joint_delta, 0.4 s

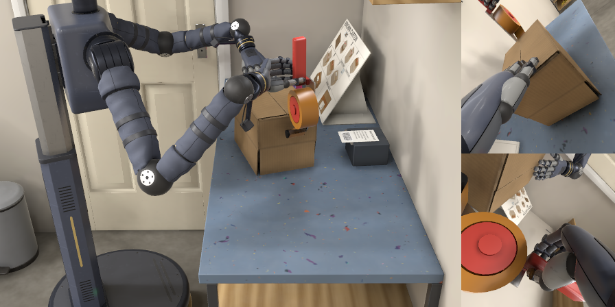R joints 5 40 34 117 90 -62 -121, 528 -407 334, 99 -10 -5, 10 99 -9, 16, tips 16 30 124, 21 61 126, 4 60 125, -13 59 121, -27 58 109. L joints 60 19 -53 79 90 -70 -53, 564 -24 158, 8 -22 -97, 9 97 -21, 29, tips 55 -104 74, 26 -143 97, 4 -153 102, -18 -145 97, -39 -123 85. Torso joints 735. Base. Camera -130 -1658 889, 30 82 -49, 93 -36 -4

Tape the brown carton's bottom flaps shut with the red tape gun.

R500512491509490498534485t495530488i498483494m500494498r500497499l499500500 L507495486491485492510485t500500500i500504504m500511511r500500500 B500500500
